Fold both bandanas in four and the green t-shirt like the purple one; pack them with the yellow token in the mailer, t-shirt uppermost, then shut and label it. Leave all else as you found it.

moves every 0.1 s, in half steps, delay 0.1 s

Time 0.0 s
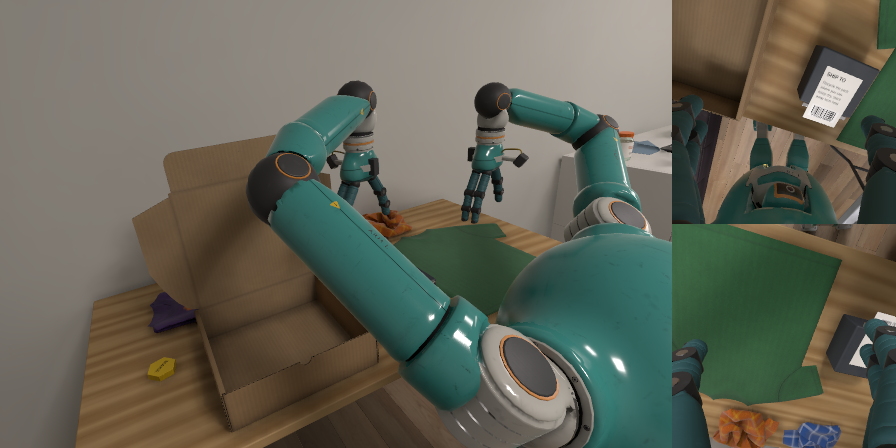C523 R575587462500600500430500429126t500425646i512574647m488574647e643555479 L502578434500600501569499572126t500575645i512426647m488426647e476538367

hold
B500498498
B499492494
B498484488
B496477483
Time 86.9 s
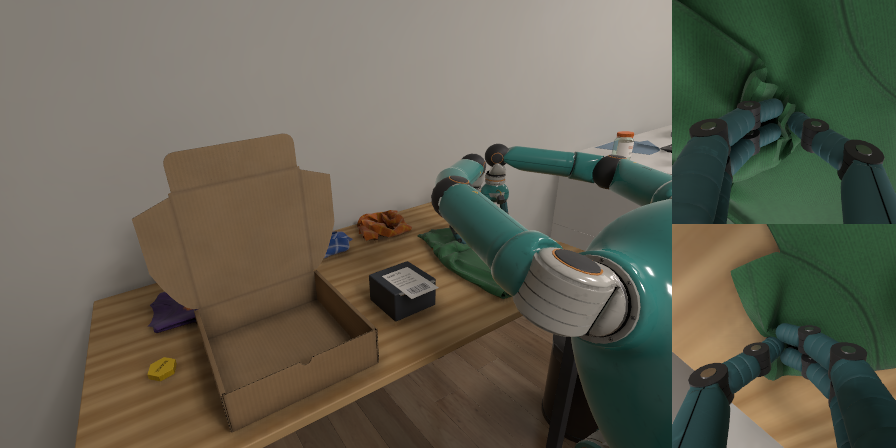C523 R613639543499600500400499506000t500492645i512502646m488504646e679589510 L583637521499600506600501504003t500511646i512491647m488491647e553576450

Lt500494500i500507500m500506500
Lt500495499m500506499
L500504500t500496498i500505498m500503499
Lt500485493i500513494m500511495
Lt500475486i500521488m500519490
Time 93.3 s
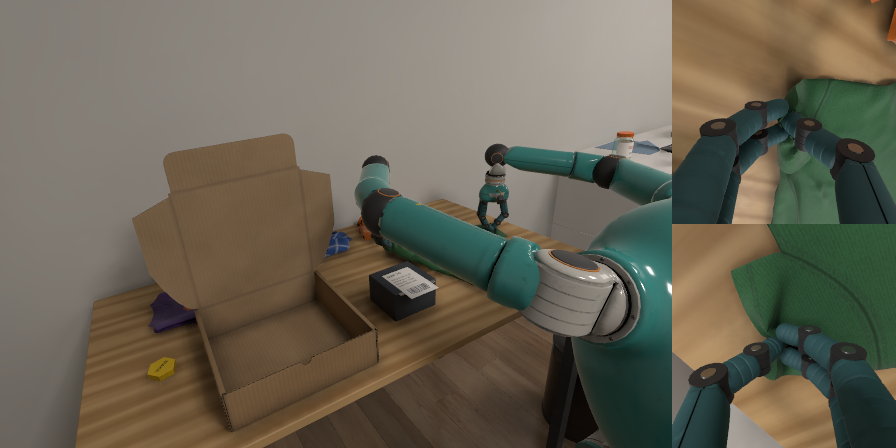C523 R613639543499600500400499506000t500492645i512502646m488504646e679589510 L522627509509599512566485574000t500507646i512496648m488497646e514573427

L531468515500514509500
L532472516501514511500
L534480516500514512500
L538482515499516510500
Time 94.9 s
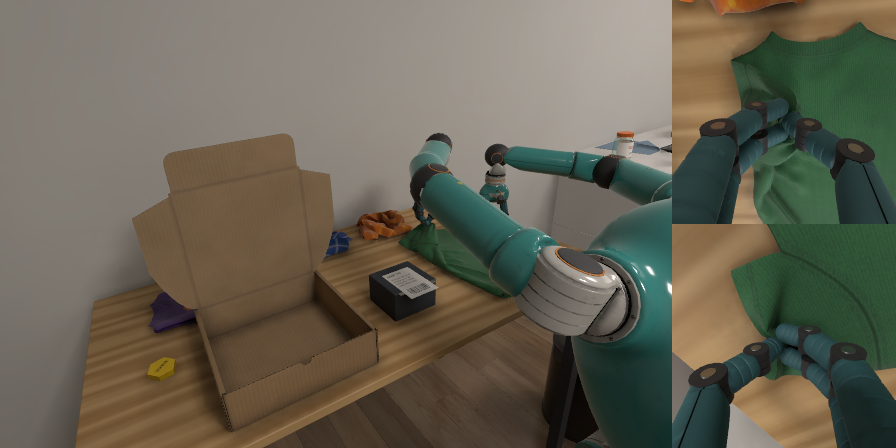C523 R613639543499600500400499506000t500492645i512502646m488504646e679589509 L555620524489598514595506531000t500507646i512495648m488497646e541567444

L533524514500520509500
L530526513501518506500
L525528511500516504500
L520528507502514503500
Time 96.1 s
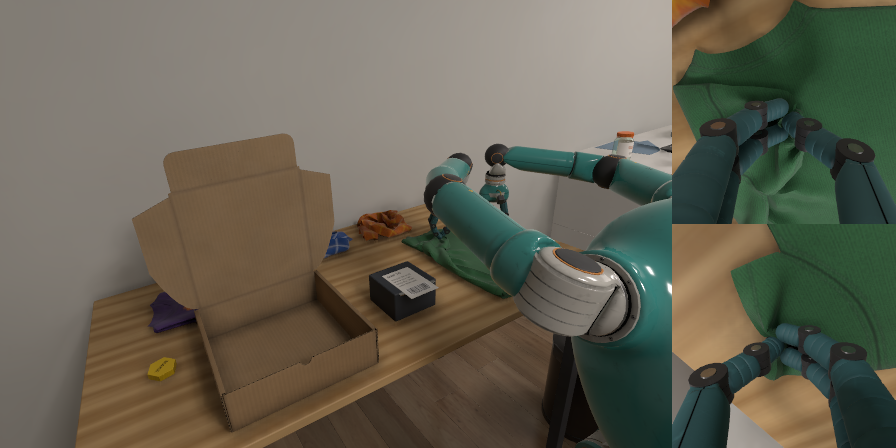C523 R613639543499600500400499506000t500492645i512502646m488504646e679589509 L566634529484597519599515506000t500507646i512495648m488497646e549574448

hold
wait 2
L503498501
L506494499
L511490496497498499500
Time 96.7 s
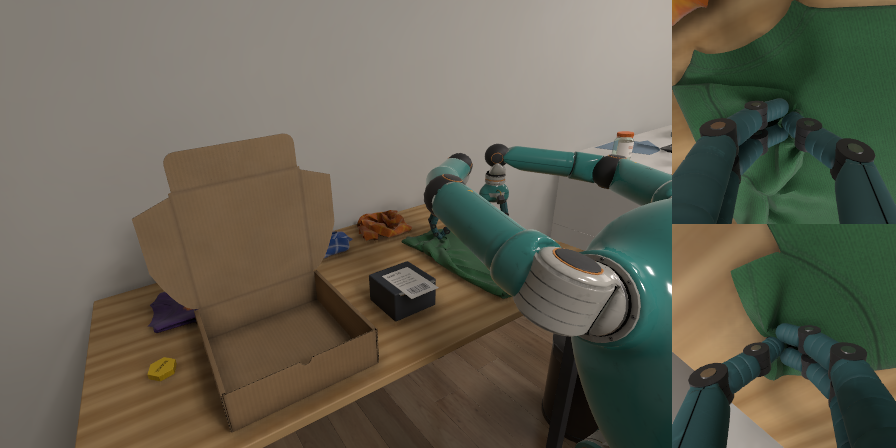C523 R613639543499600500400499506000t500492645i512502646m488504646e679589509 L566634529484597519599515506000t500507646i512495648m488497646e549574448

L513490495
L515492494499498498500
L513496495499496498500
L512498493
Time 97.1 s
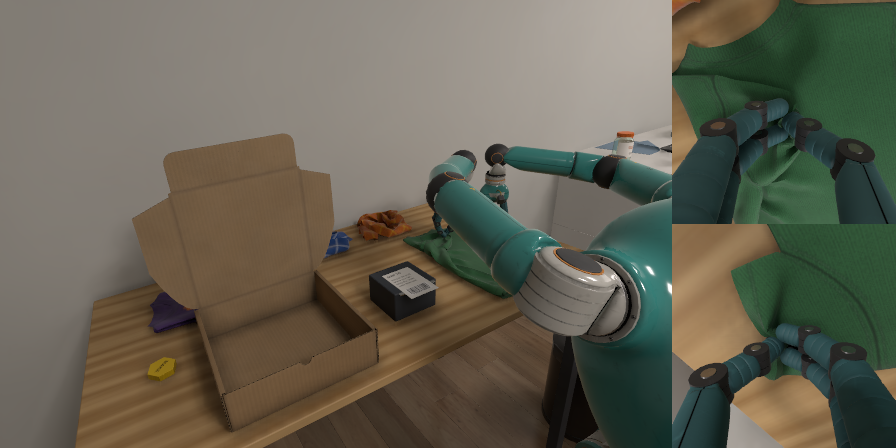C523 R613639543499600500400499506000t500492645i512502646m488504646e679589509 L569632528485597518599514507000t500507646i512495648m488497646e550573448

L514502492499496498500
L512506493499496498500
L510510494497496499500
L509512495
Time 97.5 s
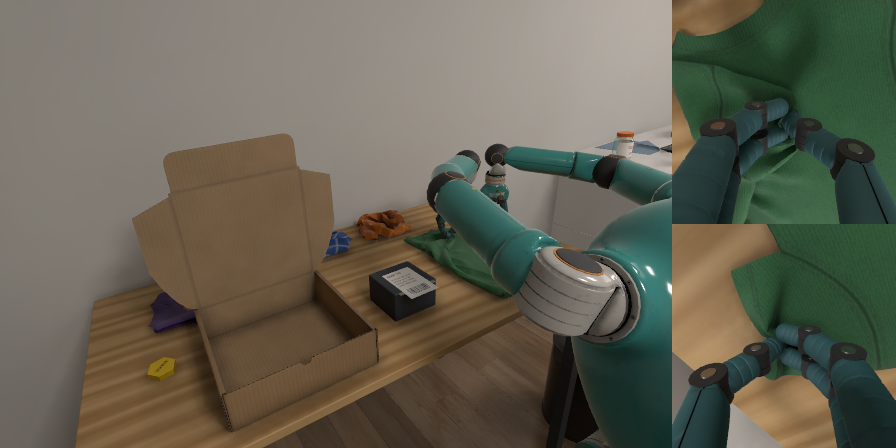C523 R613639543499600500400499506000t500492645i512502646m488504646e679589509 L572633526485598516599513510000t500507646i512495648m488497646e550573449

L506510494499498498500
hold
hold
hold
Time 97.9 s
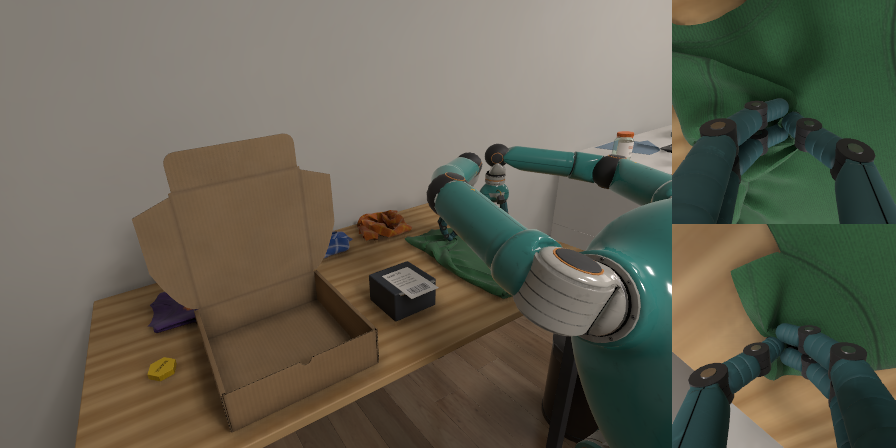C523 R613639543499600500400499506000t500492645i512502646m488504646e679589509 L573634525486598516599513511000t500507646i512495648m488497646e550574449

Lt500476485i500520489m500516491
Lt500499496i500497497m500494499
Lt500525500i500476500m500470501
Lt500532501i500463500m500464501
Lt500533501i500466500m500470501
Lt500520499m500481499
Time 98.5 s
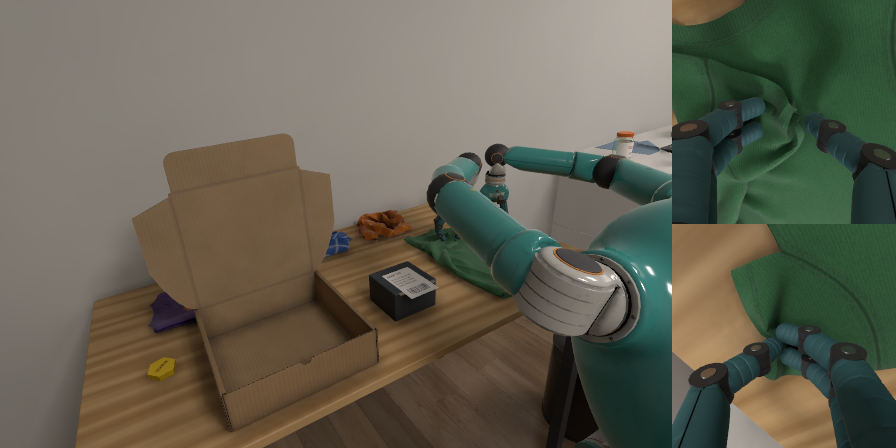C523 R613639543499600500400499506000t500492645i512502646m488504646e679589509 L573634525486598515599513511045t500531646i512469648m488469648e550574449

Lt500509499
hold
hold
hold
hold
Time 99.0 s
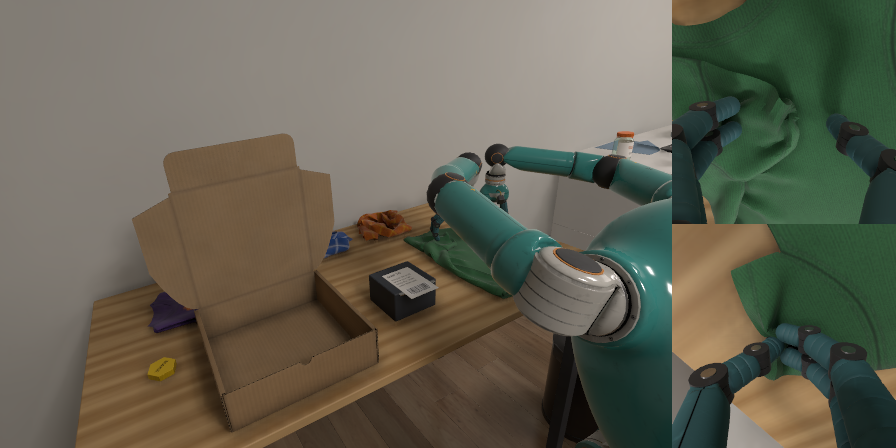C523 R613639543499600500400499506000t500492645i512502646m488504646e679589509 L573634525486598515599513511072t500545645i512456647m488456647e550574449

L501498502
hold
L500498500
L500498500
L500498500
L500498500
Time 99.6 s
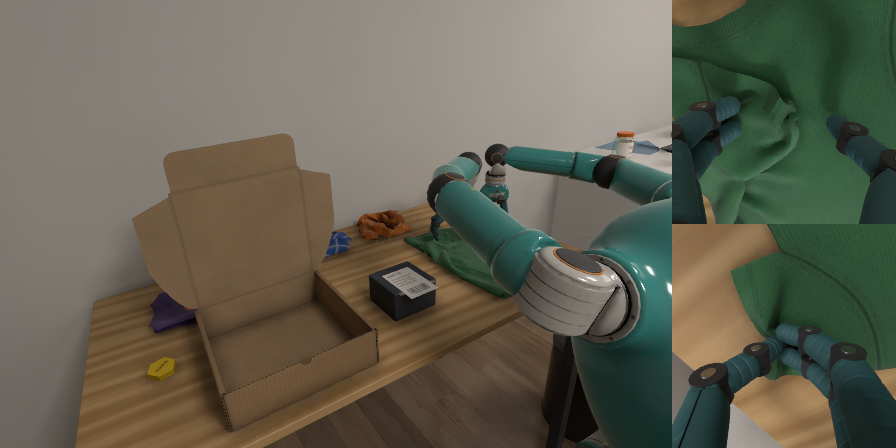C523 R613639543499600500400499506000t500492645i512502646m488504646e679589509 L573634526486598516599513511072t500545645i512456647m488456647e551574449

L500498500
L500496500
hold
L500498500
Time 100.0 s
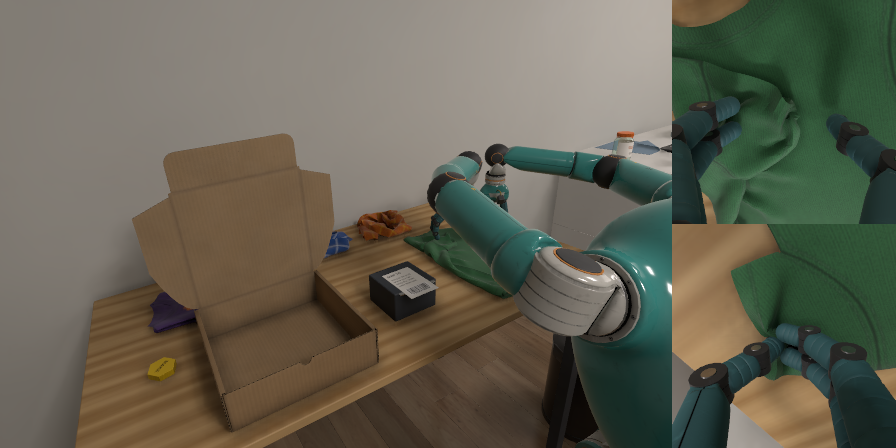C523 R613639543499600500400499506000t500492645i512502646m488504646e679589509 L573633526486598515599513511072t500545645i512456647m488456647e551573449

L500498500
hold
L500498500
hold
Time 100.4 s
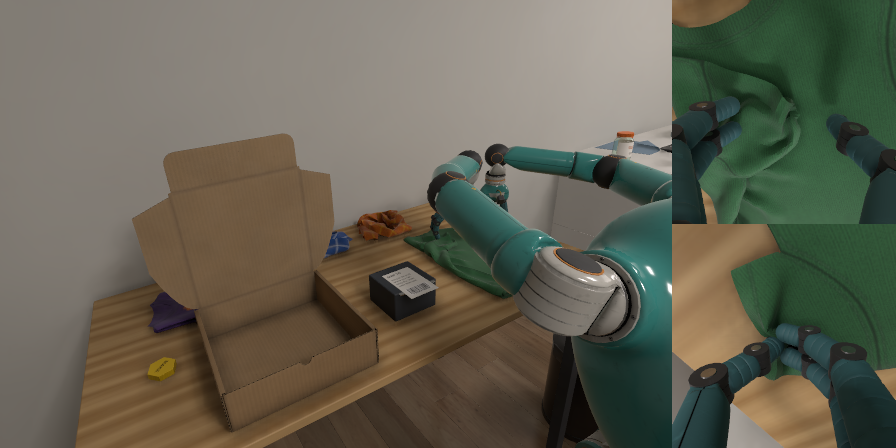C523 R613639543499600500400499506000t500492645i512502646m488504646e679589509 L573633525486598515599513511072t500545645i512456647m488456647e551573449

L500498500
L500496500
hold
L498494501
L498490501
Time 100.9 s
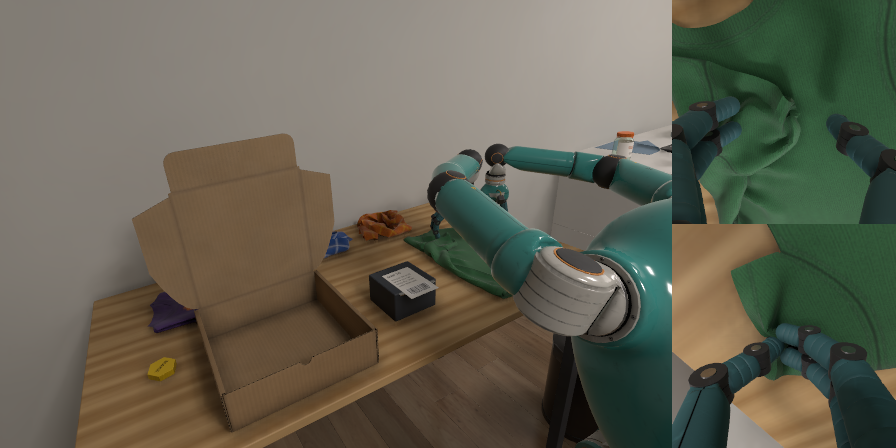C523 R613639543499600500400499506000t500492645i512502646m488504646e679589509 L573632525486598515599513511072t500545645i512456647m488456647e551573449

L500484500
L500480500
L500476500
L500472500
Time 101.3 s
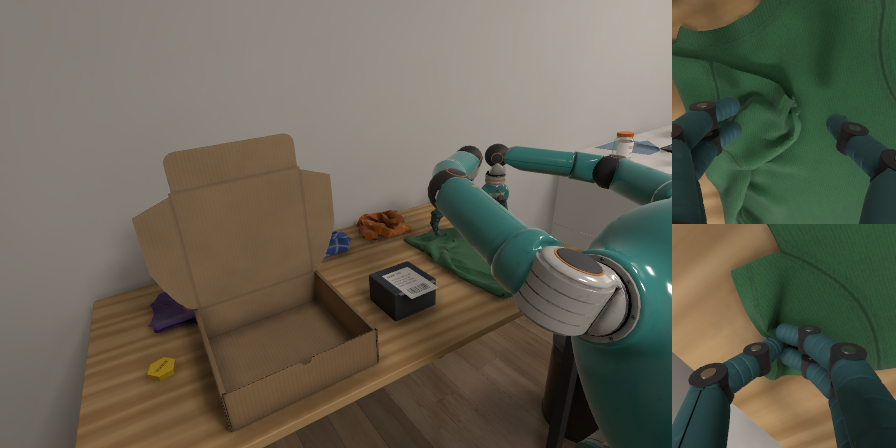C523 R613639543499600500400499506000t500492645i512502646m488504646e679589509 L573629525486598516599513511072t500545645i512456647m488456647e551571448

L500468500
L500468500
L500476500
hold
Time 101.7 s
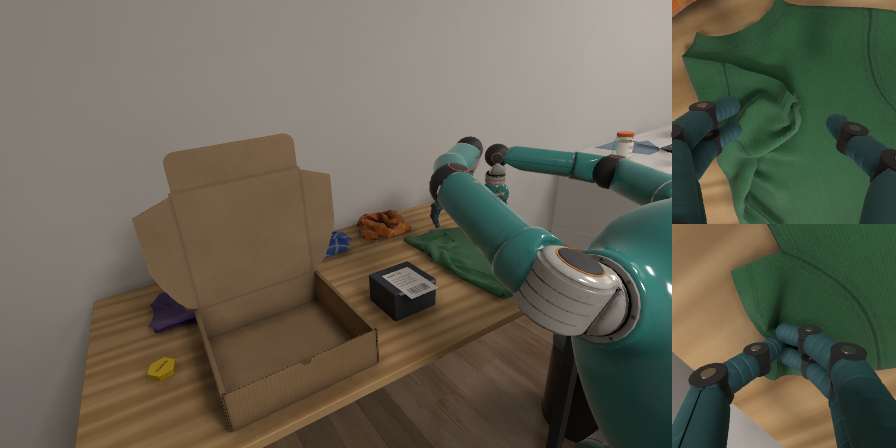C523 R613639543499600500400499506000t500492645i512502646m488504646e679589509 L573622525486598516599512511072t500545645i512456647m488456647e552568448

hold
hold
L499500494500498500500t500491500i500508500m500508500
L497498486499494498500t500488500i500512500m500512500
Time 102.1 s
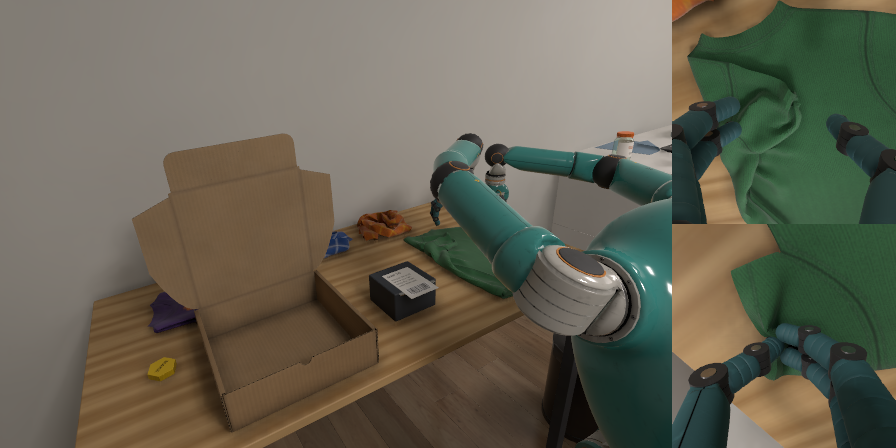C523 R613639543499600500400499506000t500492645i512502646m488504646e679589509 L573621525486598515599512511071t500545645i512456647m488456647e552567448

L490494474498490497500t500488500i500512500m500512500e471484489
L489494463496488493500t500499500i500502500m500502500e457482480
L488496454495486491500t500492498i500506499m500506499
L488498450493486492500t500496500i500504500m500504500
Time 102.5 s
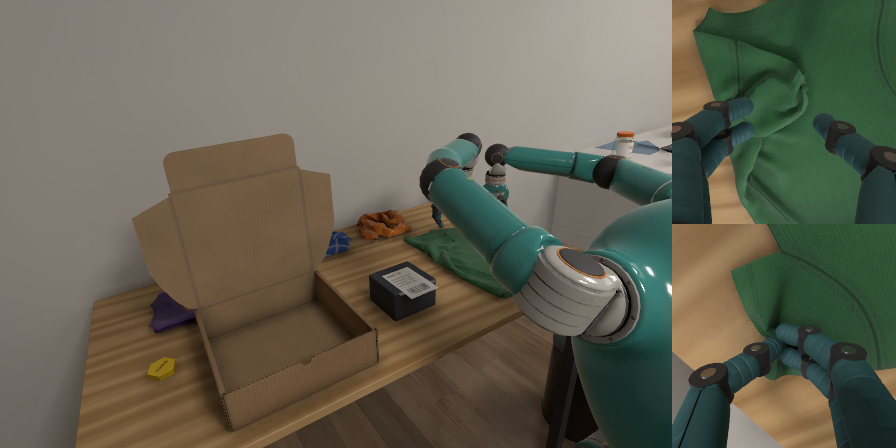C523 R613639543499600500400499506000t500492645i512502646m488504646e679589510 L571620519488598513598509519051t500534646i512466647m488466647e546565445

L488498450493484492500t500496500i500505500m500505500
L491498450495484491500t500493499i500506499m500506499
L491500450493484492500t500482495i500514497m500514497
L491504450493484492500t500501500i500500501m500500501
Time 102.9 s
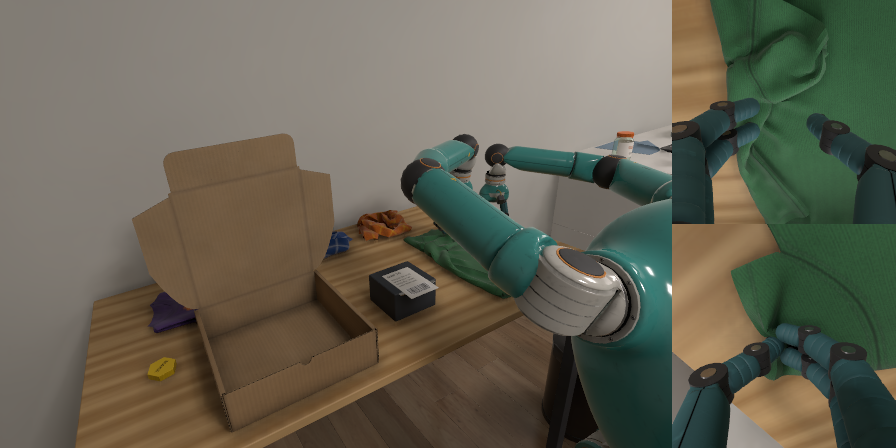C523 R613639543499600500400499506000t500492645i512502646m488504646e679589510 L569620508493599508595504529035t500526644i512474646m488473646e535563440

L493508451493484492500t500507502i500496501m500496501
L493512451493484495500
L495514455493484495500
L496516459494486494500
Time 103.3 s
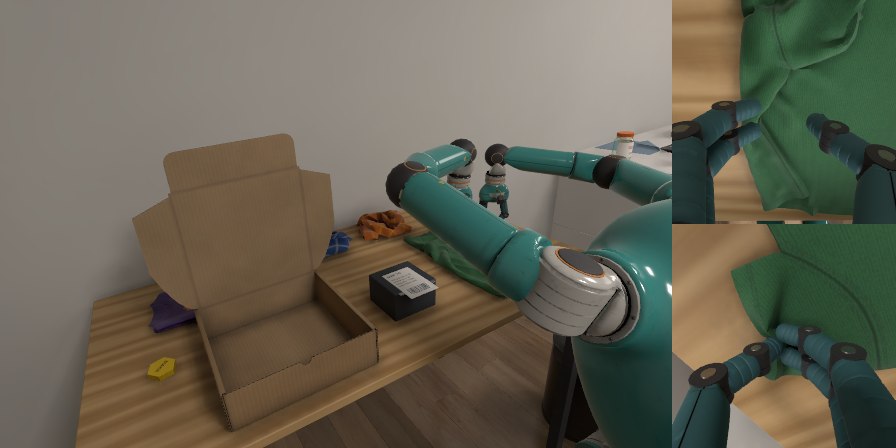C523 R613639543499600500400499506000t500492645i512502646m488504646e679589510 L568622497497600503591502541038t500528645i512473646m488473646e527562435

L496514468495490496500
L498508480496494497500
L500504491
hold
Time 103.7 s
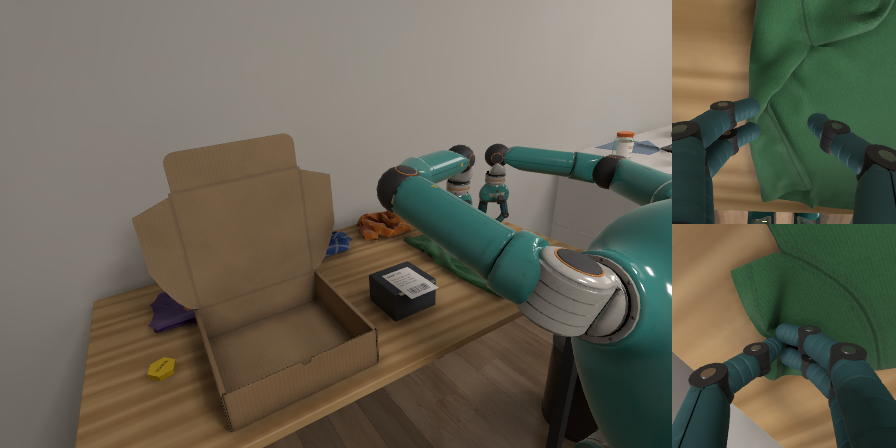C523 R613639543499600500400499506000t500492645i512502646m488504646e679589510 L567624491499600500588500547039t500529645i512472646m488472646e522563432

hold
hold
L506500494500498500500t500495500i500504500m500505500
L512500489500496500500
L519500480500492500500t500499500i500500501m500501500
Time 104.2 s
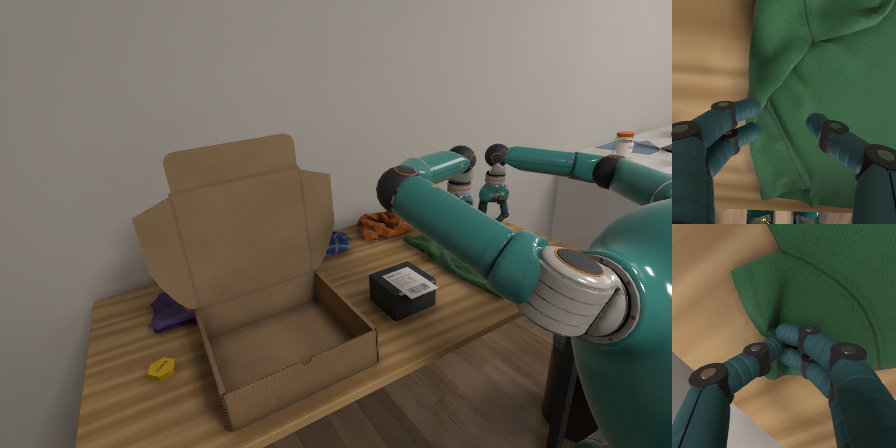C523 R613639543499600500400499506000t500492645i512502646m488504646e679589510 L568624490499600500588500548035t500526645i512474646m488474646e522563432

L528500473500490500500t500493498i500505499m500505499e502484495
L537502463500486500500t500499500i500502500m500501500
L541502459500484500500t500494499i500505499m500505499
L540504457499484498500t500502501i500500501m500500501
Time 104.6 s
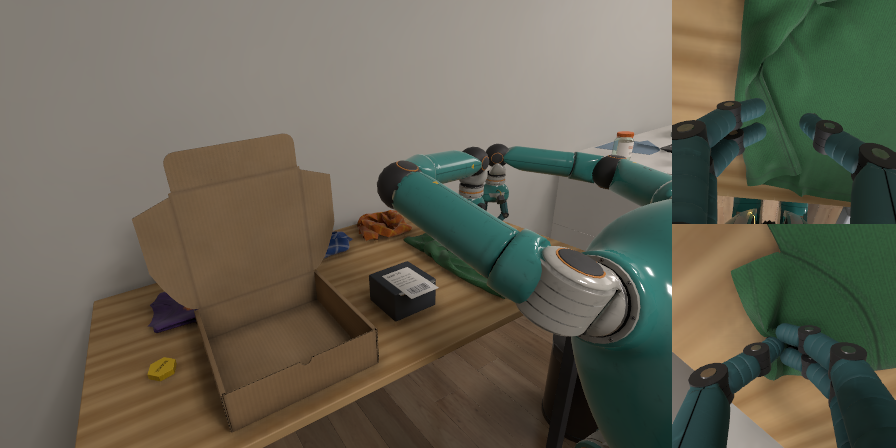C523 R613639543499600500400499506000t500492645i512502646m488504646e679589510 L574625483499600500584501555028t500522645i512477646m488477646e522561431

L539504460499482498500
L538506461499482498500
L535506464500482500500m500499500
L532508466500484500500t500501500
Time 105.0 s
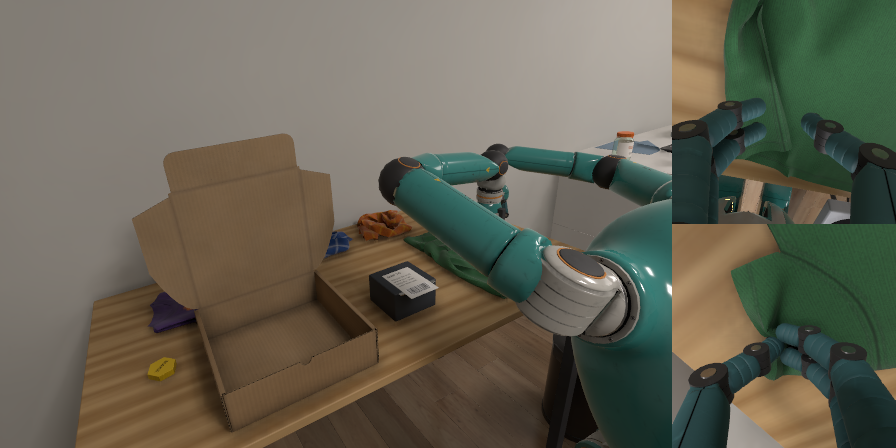C523 R613639543499600500400499506000t500492645i512502646m488504646e679589510 L583626475500600500576500565029t500523645i512477647m488477647e523559431

L530510467500484500500
L529516470499484498500
L527520474499486498500
L518522479498486501500
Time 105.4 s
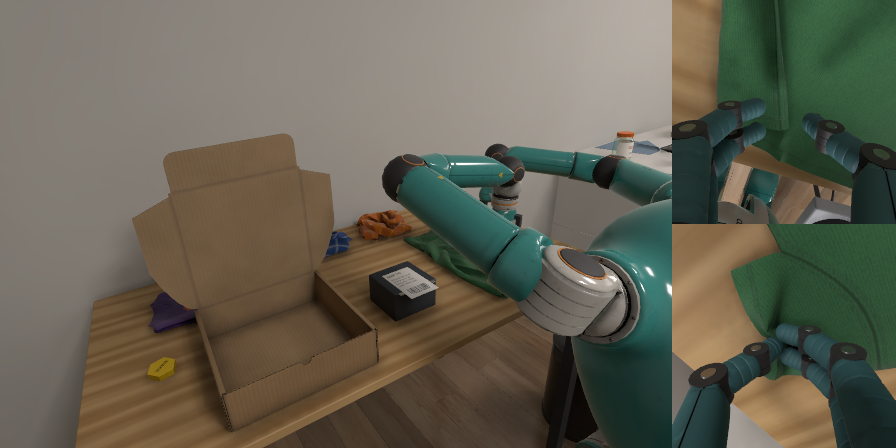C523 R613639543499600500400499506000t500492645i512502646m488504646e679589510 L589628468500600500567500574030t500524645i512477647m488477647e525558432

L513520486500486500500
L508520493e505502504
L503520496e504500503
L500518500e502506503
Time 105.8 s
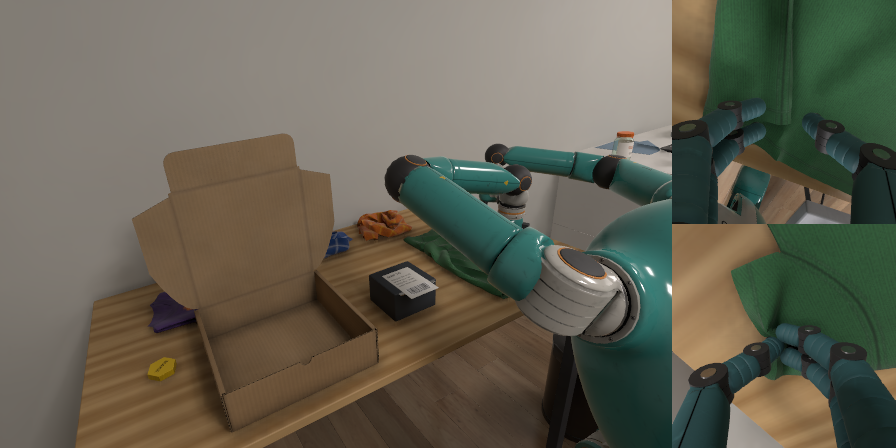C523 R613639543499600500400499506000t500492645i512502646m488504646e679589510 L592633465500600500561500579030t500524645i512477647m488477647e526559433

L500516500
L498514501
L500512500
L500508500
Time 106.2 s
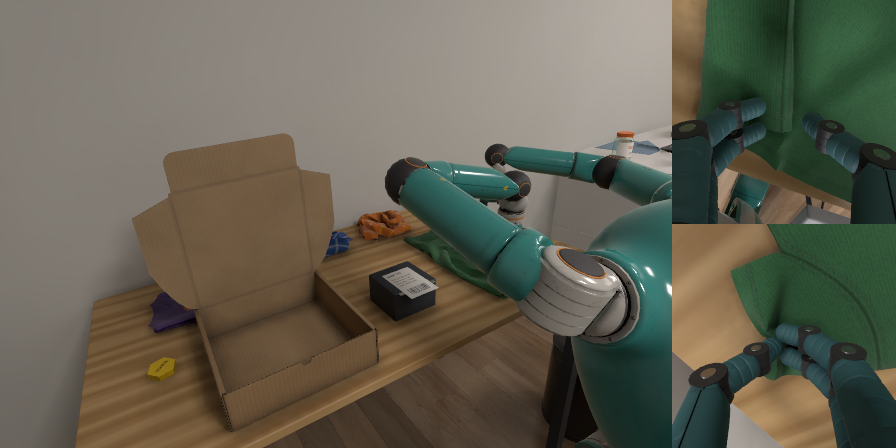C523 R613639543499600500400499506000t500492645i512502646m488504646e679589510 L592636465500600500562500579030t500524645i512477647m488477647e527560434

L500506500
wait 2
Li500500499
hold
Lt500496500i500505500m500504500
L500500500t500495500i500504500m500505500
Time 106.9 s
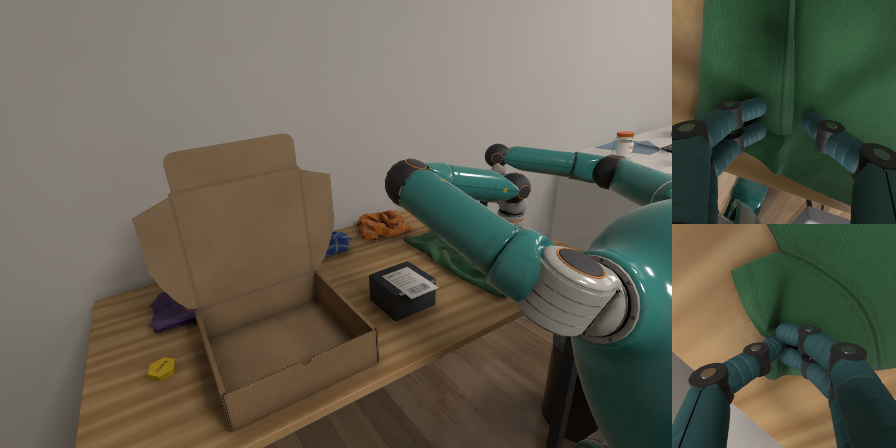C523 R613639543499600500400499506000t500492645i512502646m488504646e679589510 L592637465500600500562500579030t500524645i512477646m488477647e527561434

Lt500495500i500505500m500505500
Lt500495500i500505500m500505500
Lt500495500i500505500m500505500
Lt500495500i500505500m500505500
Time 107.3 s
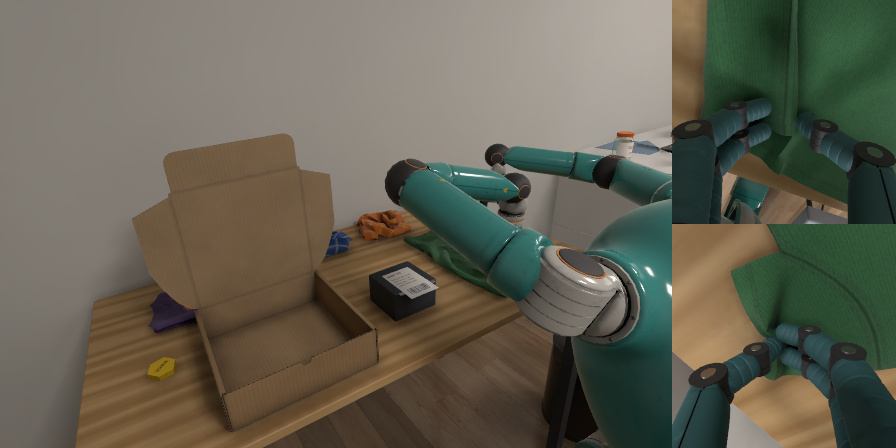C523 R613639543499600500400499506000t500492645i512502646m488504646e679589510 L592637465500600500562500579019t500518645i512482647m488482647e527561434

Lt500495500i500505500m500505500
Lt500495500i500505500m500505500
Lt500495500i500505500m500505500
Lt500495500i500505500m500506500
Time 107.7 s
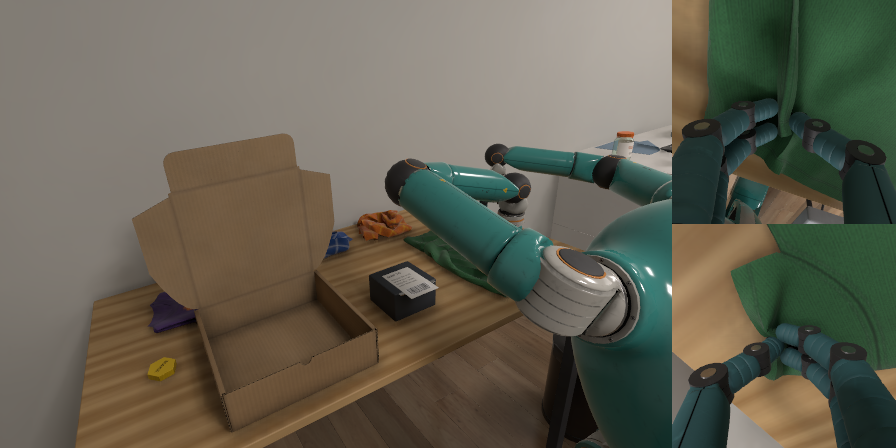C523 R613639543499600500400499506000t500492645i512502646m488504646e679589510 L592637465500600500562500579007t500512645i512488647m488488647e527561434

Lt500495500i500505500m500506500
Lt500495500i500506500m500506500
Lt500494500i500506500m500506500
Lt500493499i500507499m500507499
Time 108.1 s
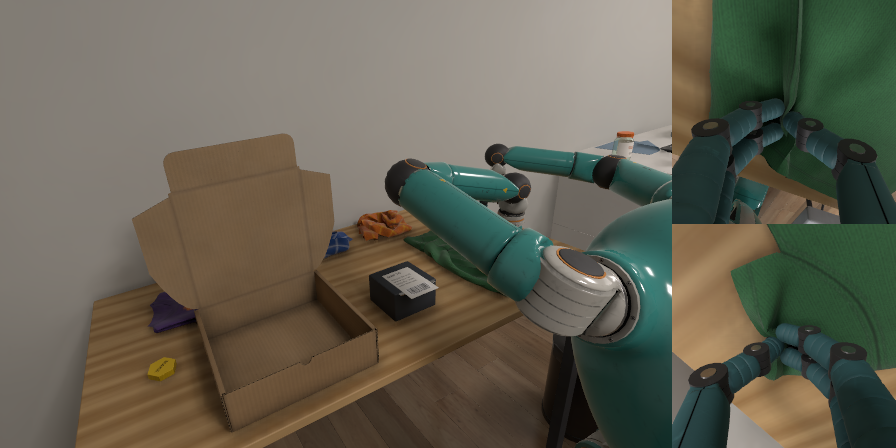C523 R613639543499600500400499506000t500492645i512502646m488504646e679589510 L592637465500600500562500579000t500508646i512492647m488493648e526561434

Lt500492497i500507497m500507497
Lt500481490i500516492m500516492
Lt500472482i500524487m500524487
Lt500469480i500526486m500525486
